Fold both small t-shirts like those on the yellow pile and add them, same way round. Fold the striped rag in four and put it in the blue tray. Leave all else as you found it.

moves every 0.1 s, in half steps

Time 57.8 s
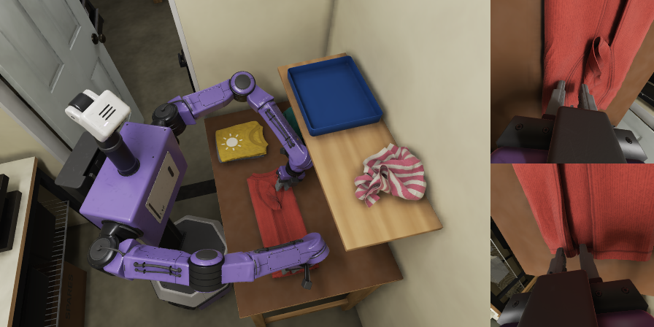C558 R514798325468595493593532519027e457714306 L513797406468595494407468480026e480716471

R525486505504500478500 L528488506504500478500e493490513
R517476502505500479500 L520482503503500480500
R510468502504500482500 L514474501503500480500
R509466500505500484500 L510472502504500482500
R505478502503500489500 L507482501
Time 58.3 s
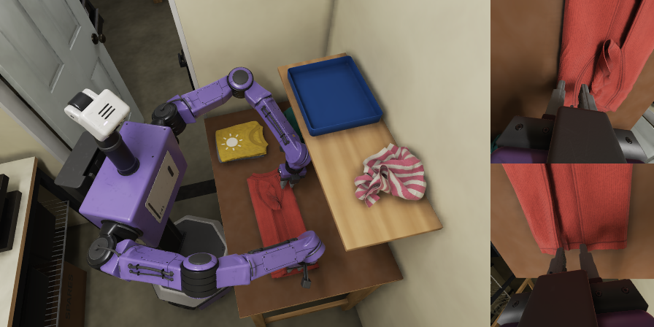C558 R518793326484599497597517520027e455706301 L518793407484599497403484480026e479713473

hold
hold
L500500500
hold
R500498500 B500500499
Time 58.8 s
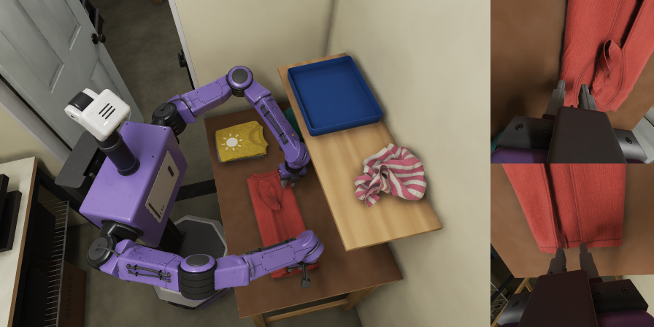C558 R518792326486599497597514520027e454704300 L518792407486599497403486480026e478712473

B500500489
B500500471
R498500496 L501500497 B500500453
B500500447
L499498494 B500500453
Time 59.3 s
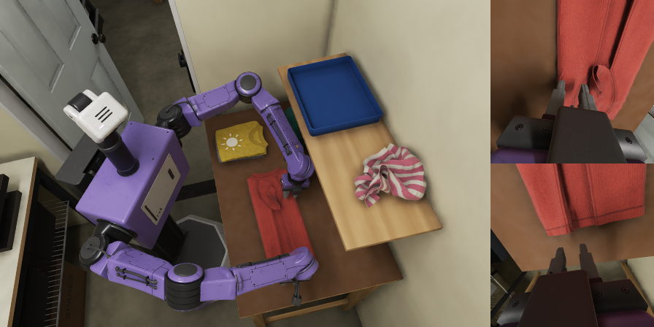C558 R511792311486599499599515509027e444704293 L520792392486599499402486490026e488713462

B500500469
L500500504
R502500508
R503500505
hold
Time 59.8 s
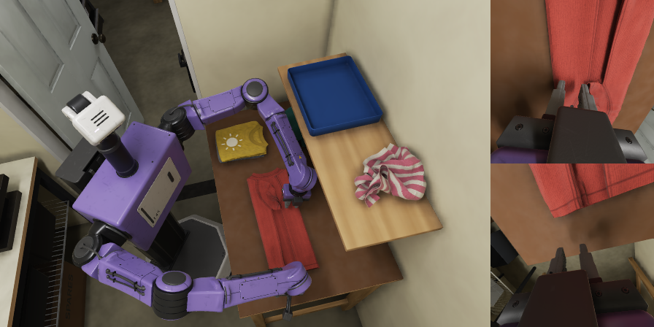C558 R507792305486599500599514504027e439704290 L520792385486599500401486496026e492712456

hold
hold
hold
L499500503
hold
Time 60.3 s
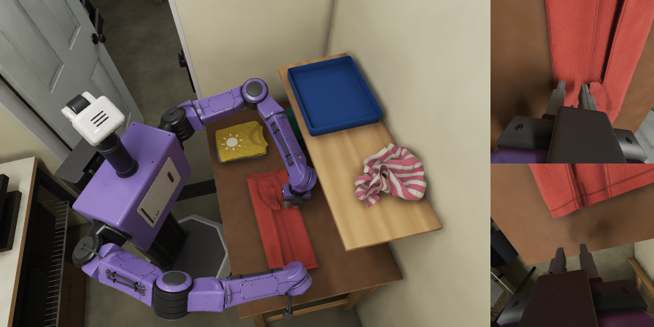C558 R507792305486599500599514504027e439704290 L520792385486599500401486496026e492712457

hold
hold
R499500503500508500500 L502500490500508500500
R498500508499516498500 L506500481499516498500
R497500515498526496500 L509500466498526496500
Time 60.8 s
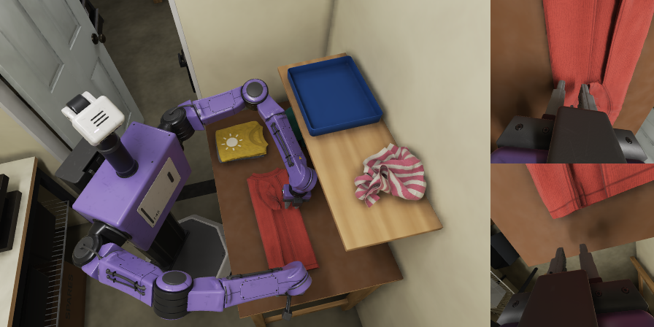C558 R507792305486599500599514500027e439704290 L520792384486599500401486500026e492713455

R494500519498534496506 L513502457498534496506
R493502522496538497500 L514502450496538497500
R493500522496540497500 L516502449496540497500
R496500522496540497500 L516500449495540496500
R496500522498540496500 L514502450497542495500e507514453
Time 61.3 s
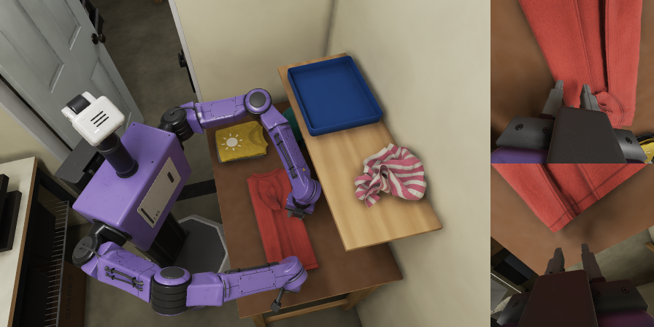C558 R506792310489599501595511471033e439700292 L524792373488599502405488528032e495714444

R496500522498540496500 L513500448497540495500e506516452
R493502522498540496505 L513500448498540496505e505522450
R495500521498540496500 L515500447496540497500e501516452
R493500522498540496500 L516502449495540496500e501518452
R493502522498540496500 L516502449495540496500
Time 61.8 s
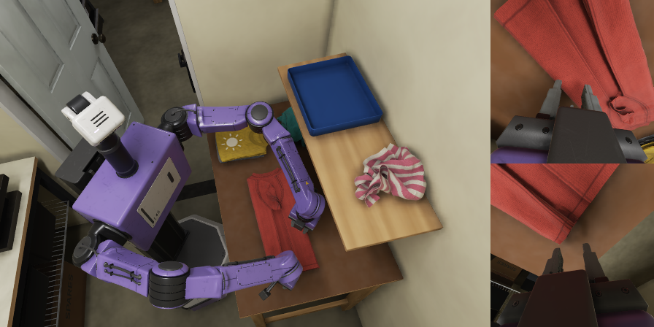C558 R505792315492600502582508443038e439696295 L527792361491600503418491557037e496718433

R494500523496540497500 L516500449497540495500
R495500521496540497500 L516500449497540495500
R495500521496540497506 L516500449497540495506
R495500521498540496500 L513502448495540496500
R495500521498540496500 L513502448495542496500
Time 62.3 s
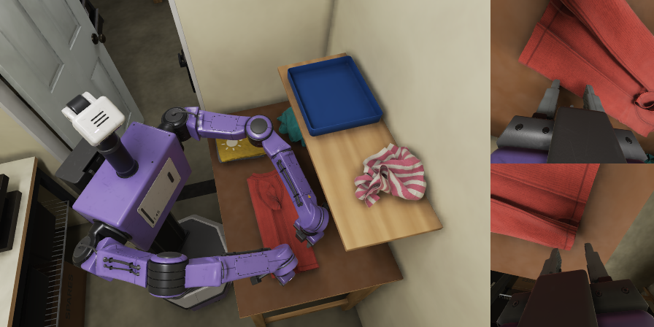C558 R504792320495600502560504420044e439691300 L530792349495600503440495580043e494721421

R496500522498540496500 L515502447495542496500
R494500523498540496500e500484521 L516500449497540495500
R494500523496540497500e499484523 L515500447498540496500
R494500519496540497504 L516500449497538495504
R495502516498534496500 L512502455496534497500
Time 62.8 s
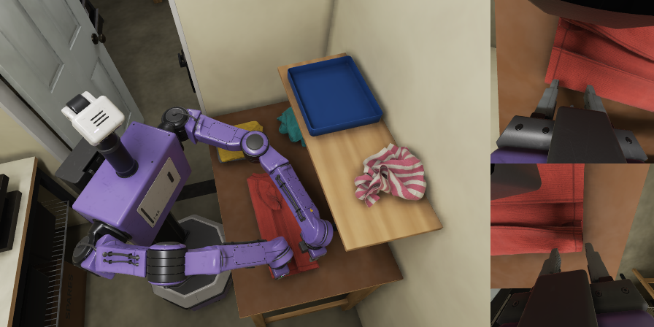C558 R503792324498600501535501406046e439688305 L534792339498600502465498594046e490725407

R498500513498526496500 L510500468496526497500
R498500508499514498500 L506500481
hold
hold
hold
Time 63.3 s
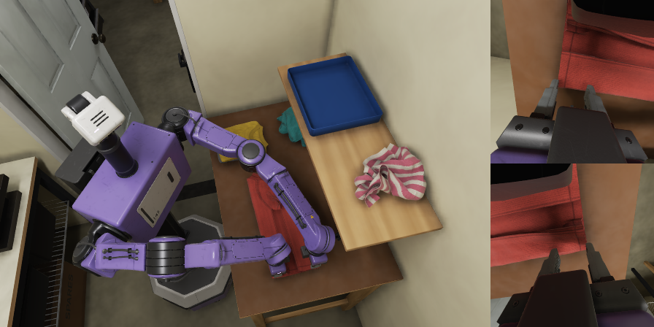C558 R502793326500600500520500402048e438686308 L535793333499600500479500598047e487726401

R499514503 L499514503
R500530504 L498528505499500498500
R499542507 L499540507
R500540504 L500538509e504524507
R499526503 L500526504
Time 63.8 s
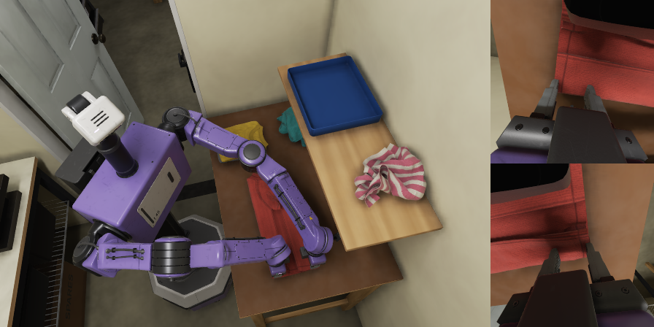C558 R502799327500600500521500402048e441690309 L535798334500600500479500598047e488728402

R500512500
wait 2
L500500500
hold
R500502500 L500504500
R500504500 L500506500
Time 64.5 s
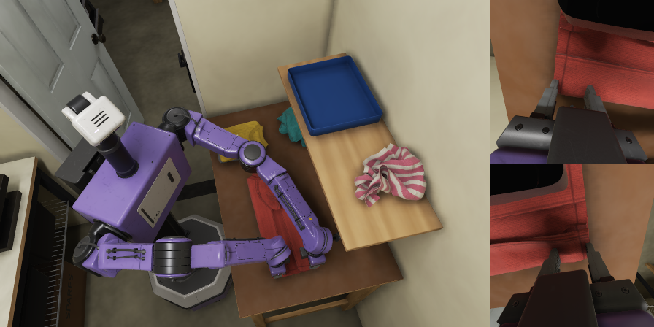C558 R502800327500600500521500402048e441691309 L535800334500600500479500598047e487730402

L500508500
R500504500 L500508500
L500510500
R500504500 L500510500
R500504500 L500510500
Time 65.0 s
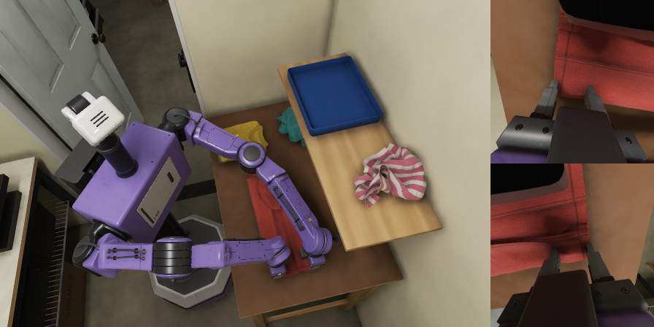C558 R502801327500600500521500402048e441691309 L535802334500600499479501598047e487731402

R500506500
hold
R502504499500500500494 L501508502503502501494
R502504499
R502506499 L500510500
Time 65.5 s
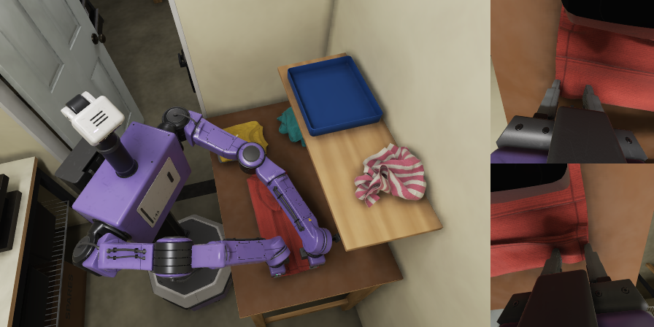C558 R502801327500600500521500402042e441692309 L535802334501600500480500598042e487731401

L500510500500500500500
R500506500500500500494 L499508503500498500494
hold
L501508502
R502506499
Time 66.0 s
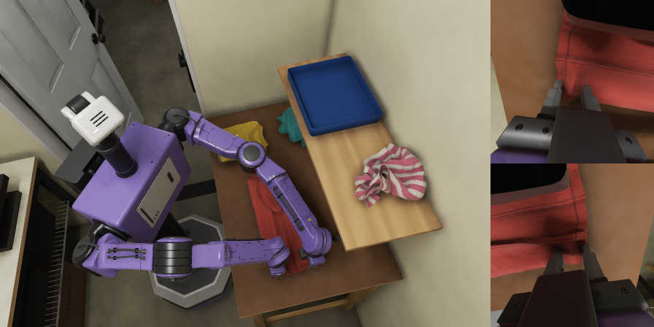C558 R502802327501600500520500402036e441692309 L535802334501600499479501598036e487731402

R502506499501500502495 L501510502501502502495
hold
R500506500
L501508502
R500508500500500500494 L501508502503500501493
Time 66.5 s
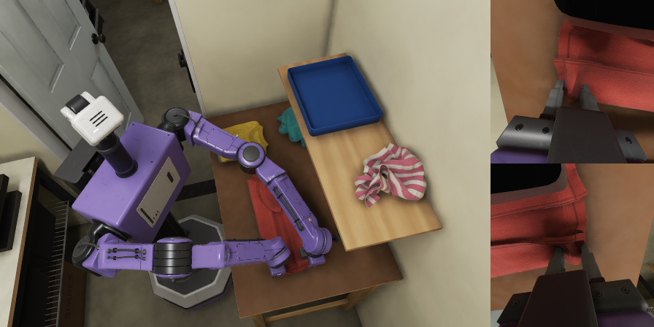C558 R502802327500600500520500402031e442692309 L535802334500600499480501598031e487731401

L501510502
R500506500500498500493 L501510502502500499495
hold
R500508500499500503495 L501510502500498500493
hold
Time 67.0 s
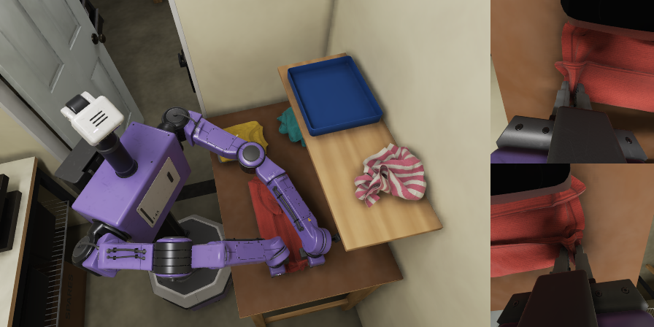C558 R502802327501600500521500402015e441692309 L535802334501600499480501598013e487731402

R500508500501500502493 L501510502501500502493
R500508500501500502493 L501510502501500502493
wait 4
L501508502
hold
L501510502
